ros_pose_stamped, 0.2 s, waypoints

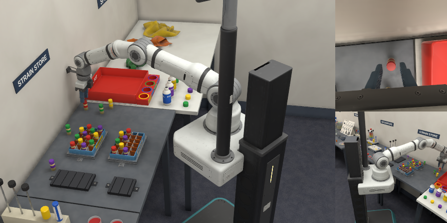R 791 250 74, 12 8 -99, 59 -81 0, 37. Base. Camera -846 1051 1190, 63 -52 -57, -66 -75 -4
pose: {position: {x: 0.7908, y: 0.2500, z: 0.0740}, orientation: {x: -0.949, y: -0.307, z: -0.070, w: 0.022}}
gripper: {position: 0.0366}
base: {forward: 0.0000, left: 0.0000, turn_left: 0.000}

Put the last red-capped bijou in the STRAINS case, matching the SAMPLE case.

pose: {position: {x: 0.7908, y: 0.2500, z: 0.0580}, orientation: {x: -0.949, y: -0.307, z: -0.071, w: 0.022}}
base: {forward: 0.0007, left: 0.0000, turn_left: 0.000}
